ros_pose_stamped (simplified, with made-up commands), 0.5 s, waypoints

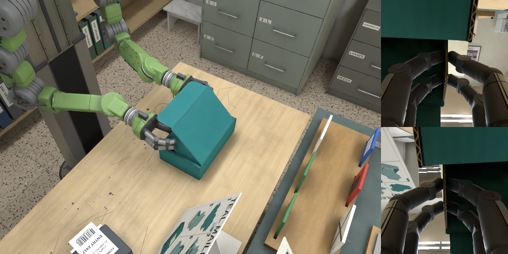R 549 -122 126, 100 -2 -9, 3 100 3, 0, tips 18 -6 146, 18 7 145, -18 8 146, -18 -6 146. L 549 101 124, 100 2 -9, -2 100 -2, 1, tips 18 9 146, 18 -7 146, -18 -8 146, -18 9 146. Base. Camera 900 -616 934, -32 55 -77, 85 52 1
right_pose: {position: {x: 0.5489, y: -0.1223, z: 0.1255}, orientation: {x: 0.019, y: 0.737, z: 0.001, w: 0.676}}
right_gripper: {position: 0.0000}
right_thumb: {thumb_x: 0.0184, thumb_y: -0.0060, thumb_z: 0.1460}
right_index: {index_x: 0.0184, index_y: 0.0072, index_z: 0.1453}
right_middle: {middle_x: -0.0184, middle_y: 0.0077, middle_z: 0.1458}
right_ring: {ring_x: -0.0184, ring_y: -0.0055, ring_z: 0.1461}
left_pose: {position: {x: 0.5493, y: 0.1009, z: 0.1238}, orientation: {x: -0.014, y: 0.737, z: -0.003, w: 0.676}}
left_gripper: {position: 0.0009}
left_thumb: {thumb_x: 0.0183, thumb_y: 0.0095, thumb_z: 0.1463}
left_index: {index_x: 0.0184, index_y: -0.0074, index_z: 0.1460}
left_middle: {middle_x: -0.0184, middle_y: -0.0082, middle_z: 0.1465}
left_ring: {ring_x: -0.0184, ring_y: 0.0087, ring_z: 0.1465}
base: {forward: 0.0000, left: 0.0000, turn_left: 0.000}

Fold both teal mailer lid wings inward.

right_pose: {position: {x: 0.5496, y: -0.1223, z: 0.1234}, orientation: {x: 0.019, y: 0.738, z: 0.001, w: 0.674}}
right_thumb: {thumb_x: 0.0186, thumb_y: 0.0083, thumb_z: 0.1388}
right_index: {index_x: 0.0184, index_y: -0.0115, index_z: 0.1351}
right_middle: {middle_x: -0.0184, middle_y: -0.0148, middle_z: 0.1332}
right_ring: {ring_x: -0.0184, ring_y: 0.0150, ring_z: 0.1342}
left_pose: {position: {x: 0.5501, y: 0.1010, z: 0.1240}, orientation: {x: -0.015, y: 0.737, z: -0.002, w: 0.676}}
left_gripper: {position: 0.0165}
left_thumb: {thumb_x: 0.0183, thumb_y: 0.0179, thumb_z: 0.1465}
left_index: {index_x: 0.0184, index_y: -0.0154, index_z: 0.1469}
left_middle: {middle_x: -0.0184, middle_y: -0.0151, middle_z: 0.1463}
left_ring: {ring_x: -0.0184, ring_y: 0.0164, ring_z: 0.1466}
